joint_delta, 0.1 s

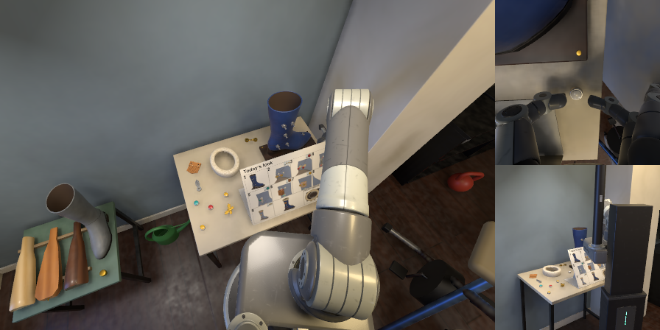R joints 7 76 -14 69 11 43 30, 683 -171 22, 0 0 -100, 35 -94 0, 34, tips 0 -30 158, 30 123 158, 0 27 160, -30 122 159. Torso joints 890. Base. Head 5 59. Camera 8 162 1004, 51 5 -86, 9 -100 0

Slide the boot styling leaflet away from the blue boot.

R501511502492503493502499t500501500i500502498m500499500r500503497 B500500500
